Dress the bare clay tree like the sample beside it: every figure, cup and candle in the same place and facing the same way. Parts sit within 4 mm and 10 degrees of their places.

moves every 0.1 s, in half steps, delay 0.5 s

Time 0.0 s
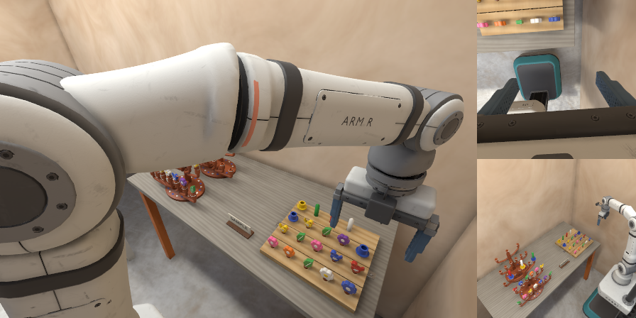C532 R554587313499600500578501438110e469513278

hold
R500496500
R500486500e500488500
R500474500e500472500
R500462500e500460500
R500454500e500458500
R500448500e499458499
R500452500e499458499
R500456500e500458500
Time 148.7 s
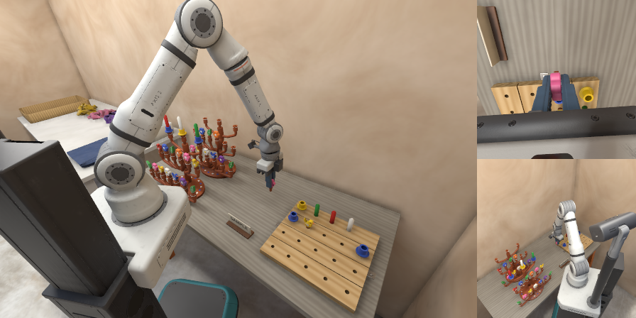C532 R521635416500600499563500578012e478496395

R447468587
R446470589
R446470589502498501500
R446470589
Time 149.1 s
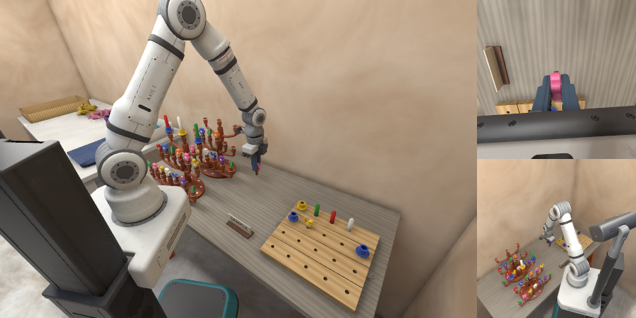C532 R508628435500600499563500578012e467492404

R447468587
R447468587
R447464587
R446464584
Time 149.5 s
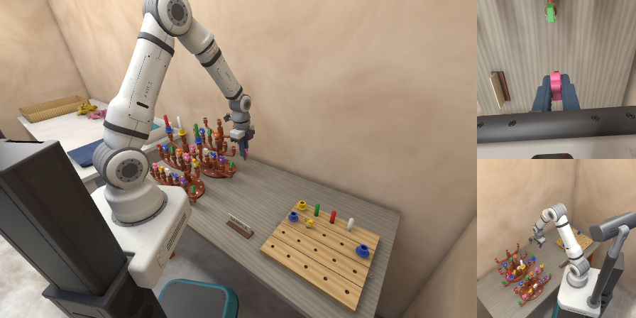C532 R496621455500600499562500578012e457490411

R449472579
R458482570
R473498547
R486512522
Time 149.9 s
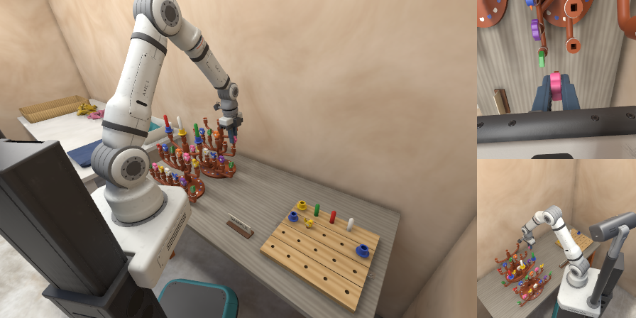C532 R485614474500600500562500579012e449489417

R496510507
R501502503
R500500500
hold
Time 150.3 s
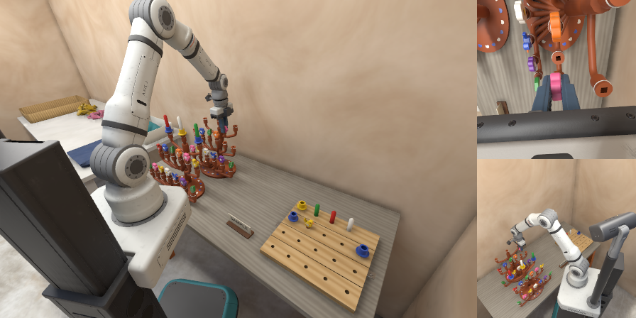C532 R474609490500600500562500579012e443491423

hold
R501510498
R499522497
R501528498
R500528500
R500526500
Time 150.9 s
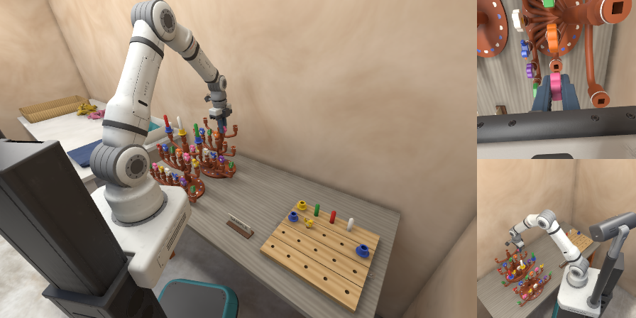C532 R473611492500600500562500579012e443493426

R500526500
R500526500
R500522500
R500514500
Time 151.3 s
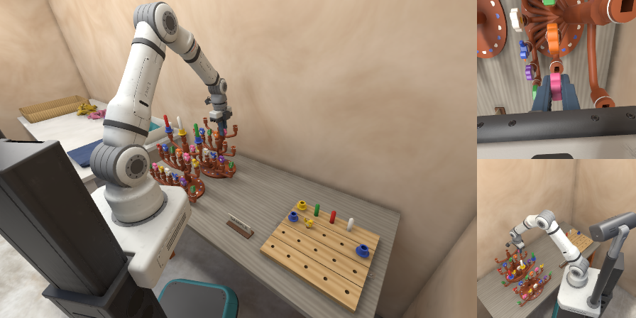C532 R473615492500600500562500579012e444494427

hold
hold
R498502499500500500515
hold
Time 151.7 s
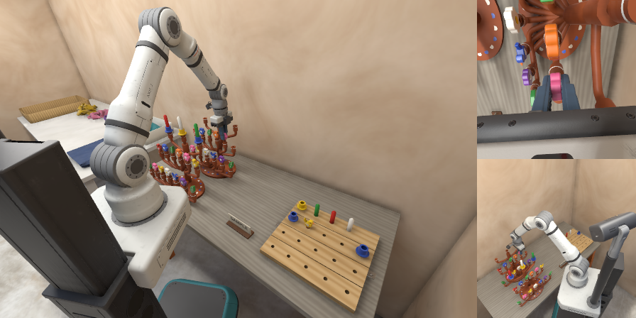C532 R473621492500600500562500579012e445497430

hold
hold
hold
hold
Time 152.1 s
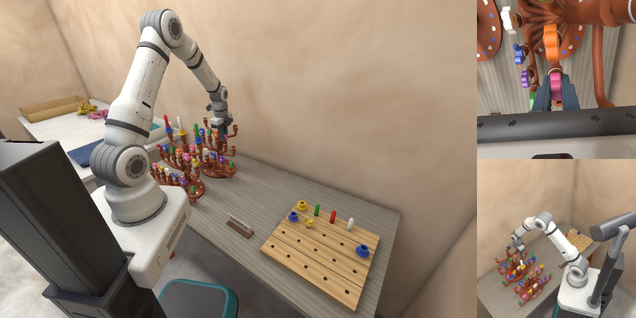C532 R473622492500600500562500579012e445498431

R501482498
R501450498
R504438493
R512452481
R527480465
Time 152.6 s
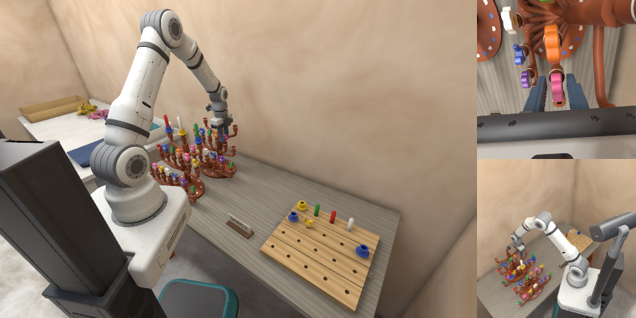C532 R473623492500600500562500579027e445498431

R544508445
R554522430
R558530423
R559532422500500500507
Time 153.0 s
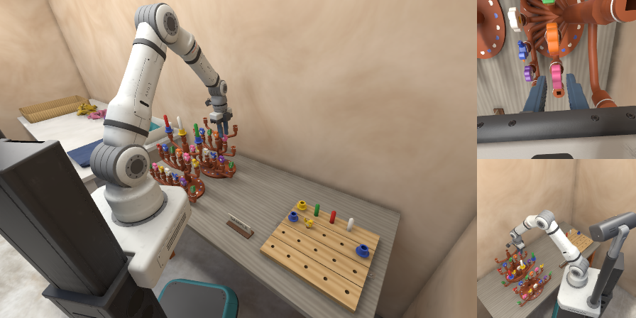C532 R474614491500600500562500579027e444494427

R561530420
R562526418
R561526420498502499500
R561526420
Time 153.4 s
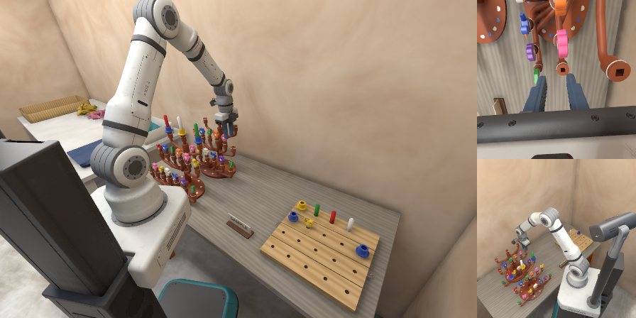C532 R482614480500600500562500579027e447491421

R561528420
R561528420
R561528420
R561528420
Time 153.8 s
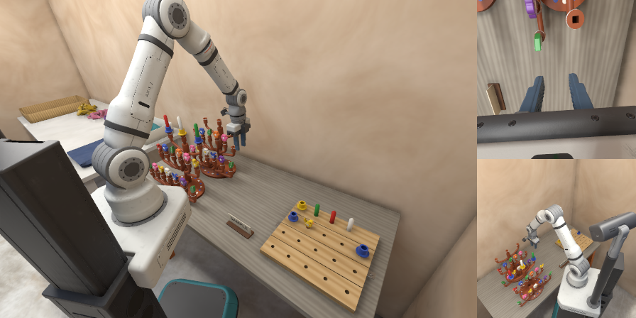C532 R496620463500600501562500579034e456491415

R562528421
R562528421498502499500
R561528420
R559528422
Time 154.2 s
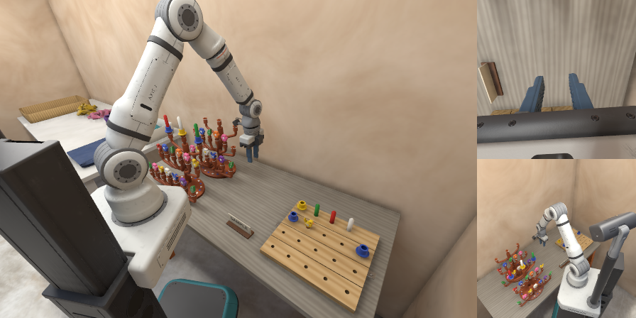C532 R509627445499600500563500578034e465493409

R559528422
R559530422
R561530420
R561526420498502499500
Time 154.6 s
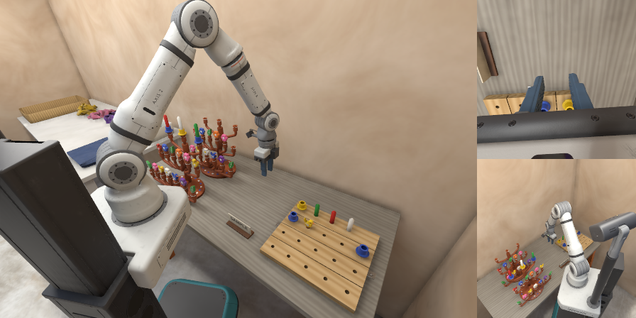C532 R523633428499600500563500578034e476497402

R561524420
R557526425
R552530434
R538530451
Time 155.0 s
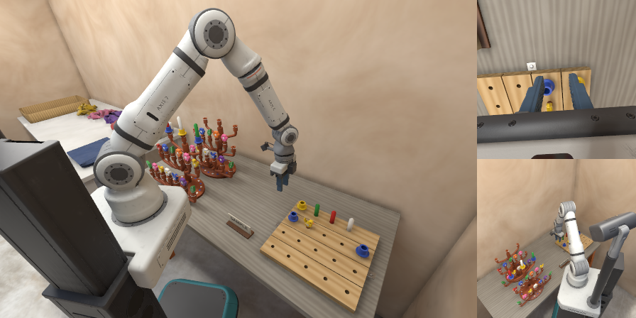C532 R536640411499600500563500577034e486503393

R519528474
R506518490
R501508498
R500502500
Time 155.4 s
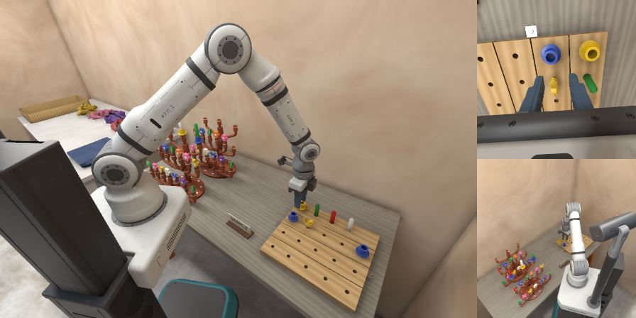C532 R549646393500600500564500577034e495511383

hold
hold
R501514503
R501532503
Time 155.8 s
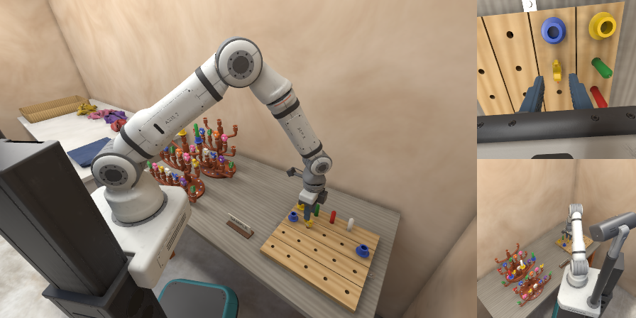C532 R554651386500600500564500577034e500516379

R501546503
R500548500
R500540500
R500526500
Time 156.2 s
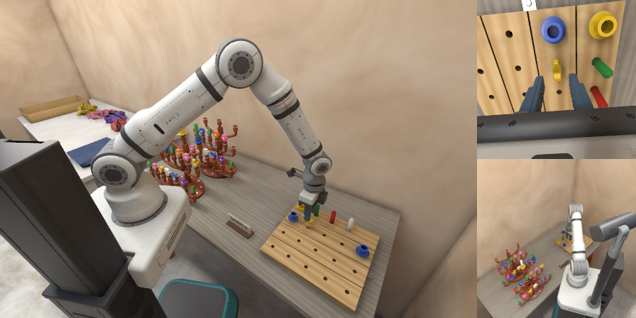C532 R554652386500600500564500577034e500517379

R500512500
hold
hold
R500500500500498500466
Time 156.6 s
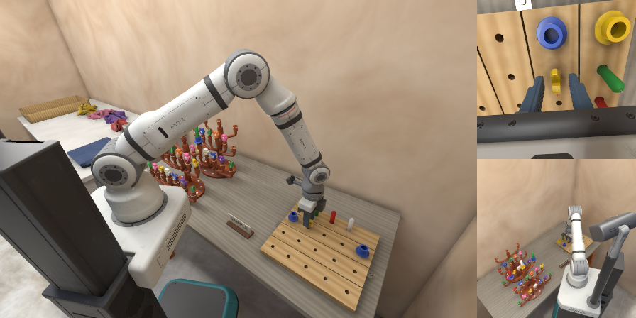C532 R554662387500600500564501577034e503523380

hold
hold
hold
hold
hold
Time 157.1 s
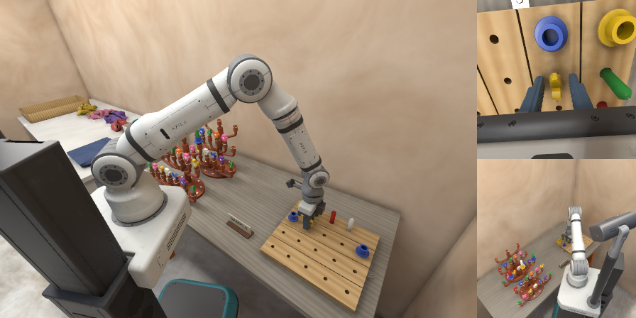C532 R554664387500600500564500577034e505526380

R500496500
R500476500
R498454503
R492440516500502500500
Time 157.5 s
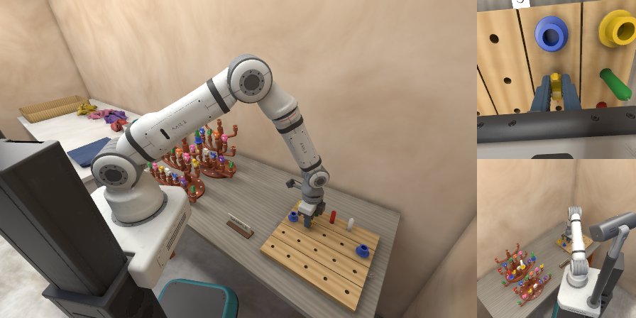C532 R554664387500600500563500577014e505526380

R485434531500504500500
R478444543502516501500
R476458549502528501500
R476472544500534500500
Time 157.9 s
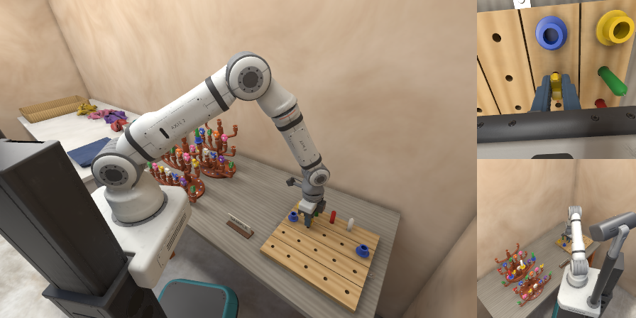C532 R554661387500600500563500577014e504524380

R477480540500536500500
R477482535502536501500
R478482534502536501500
R477484533500538500500
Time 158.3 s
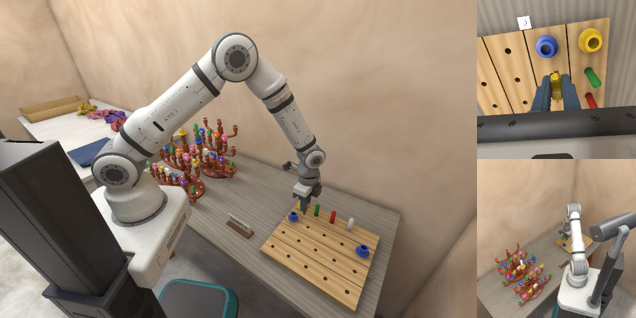C532 R551648394500600500570500572014e497514383

R476484534500538500500
R474484533502536501500
R474484533502536501500
R474484533500536500500
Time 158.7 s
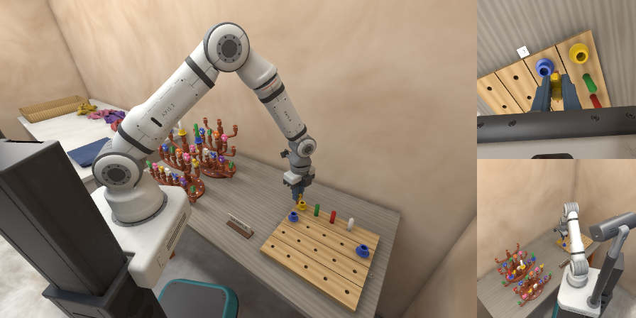C532 R546643403500600500586500550014e493509388

R474484533500536500500
R474486533502536501500
R474486533502538501500
R474486533500538500500
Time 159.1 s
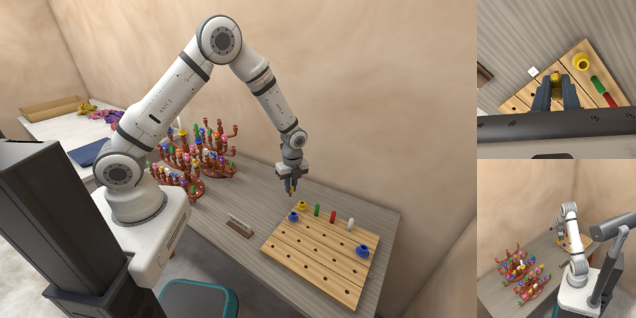C532 R540640410500600500597500524014e488505392

R474486533500536500500
R474486533502536501500
R474486533502536501500
R473486535500536500500
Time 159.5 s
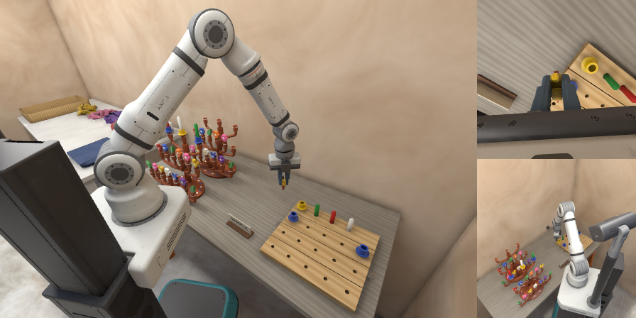C532 R535637417500600500600500496014e484502396

R475484536500536500500
R476484534502538501500
R474486533501538503500
R474486533499536502500
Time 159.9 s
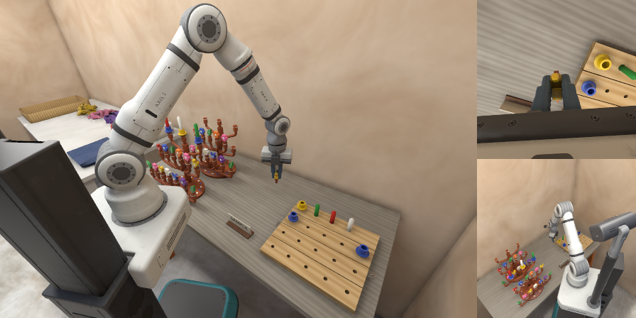C532 R529634425500600500595500468014e479499399

R474486533500536500500
R474486533502536501500
R474484533502536501500
R474484533500538500500
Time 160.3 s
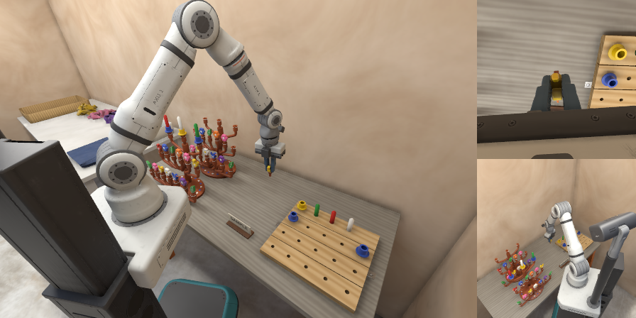C532 R523630432500600500582500443014e475497403

R474486533500538500500
R476486534500536500500
R476486534502536501500
R474486533502536501500
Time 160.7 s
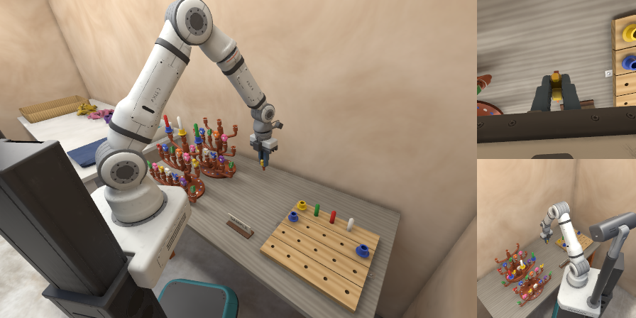C532 R518627440500600500564500423014e470495406

R474486533500538500500
R474486533500538500500
R473488535502536501500
R474488533502536501500
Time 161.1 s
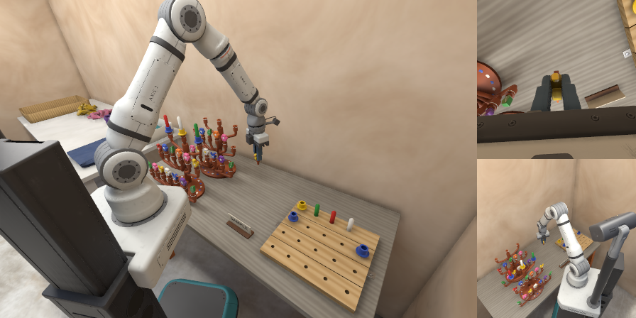C532 R512624447500600500539500408014e466493409

R474486533500536500500
R474486533500536500500
R476486534500538500500
R476486534502538501500
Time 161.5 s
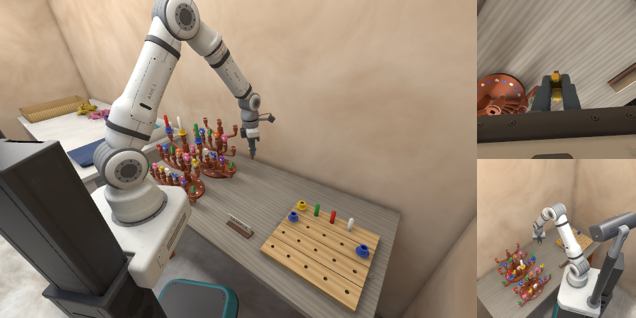C532 R506621455500600500512500401014e462492411

R474486533502536501500
R474486533500536500500
R473484535500536500500
R471480538502536501500
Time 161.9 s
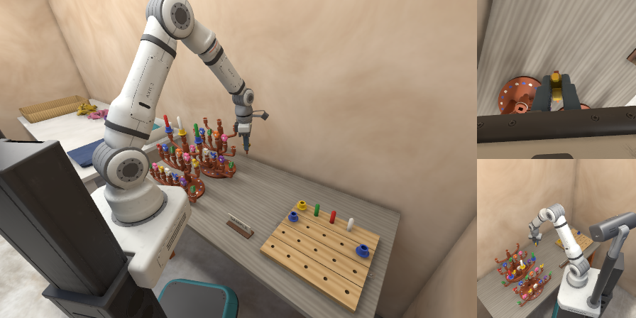C532 R500618462500600500484500401014e458491414

R469480542502534501500
R463482550500524500500
R459486552500512500500
R471500538
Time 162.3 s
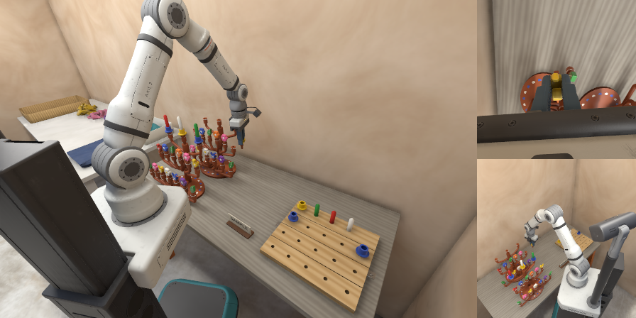C532 R495615469500600500457500410014e454491416

R485512519
R496512507
R499504502
hold
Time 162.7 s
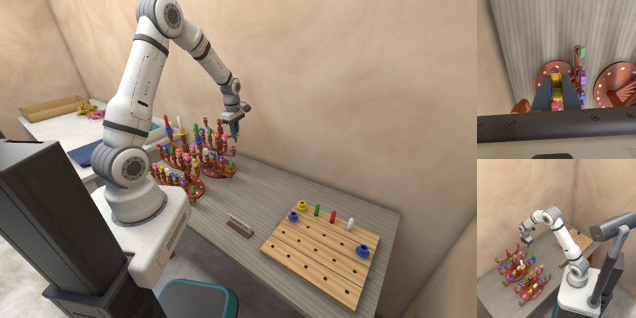C532 R487611480500600500439500421014e450491419

hold
R501512498
R499526497
R499530497
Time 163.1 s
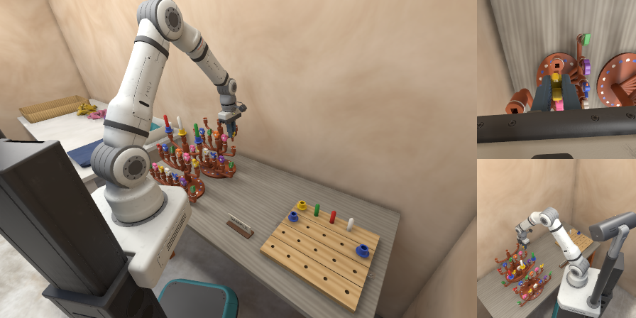C532 R484613484500600500439500421014e448492422

R501528498
R501526498
R500526500
R500526500
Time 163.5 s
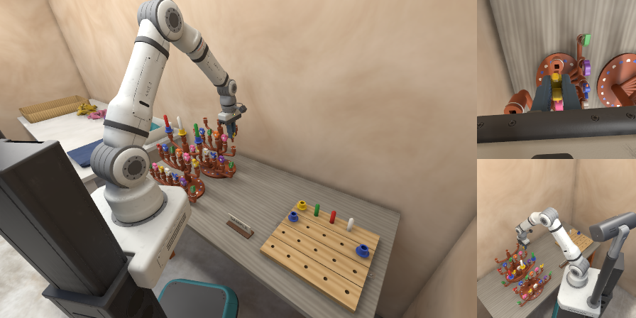C532 R484615483500600500439500421014e448493423

R500524500
R500514500
hold
hold
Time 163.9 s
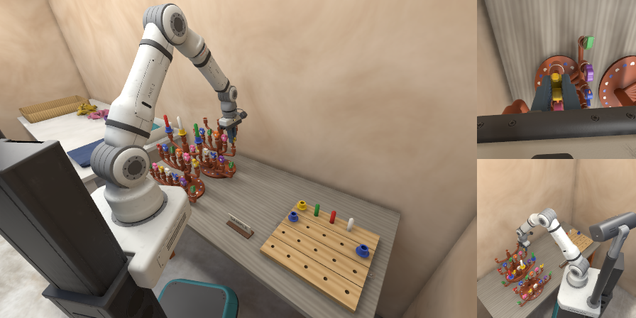C532 R484621483500600500439500421014e450495425

R500502500500500500515
hold
hold
hold
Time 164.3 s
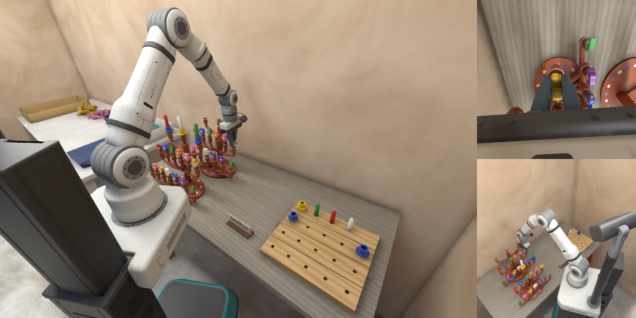C532 R484625483500600500439500421014e451498428

hold
hold
R500482500
R500454500
R504442490
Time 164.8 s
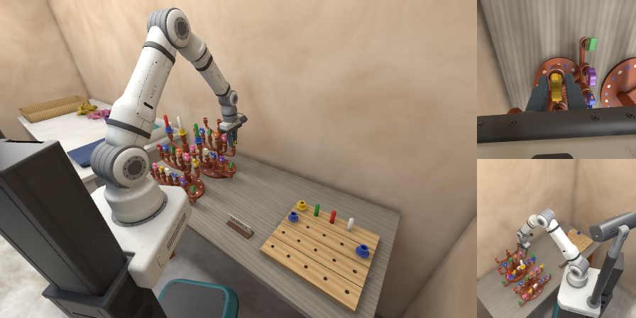C532 R484625483500600500439500421028e452498428

R513454480
R526484462
R540512440
R548530424
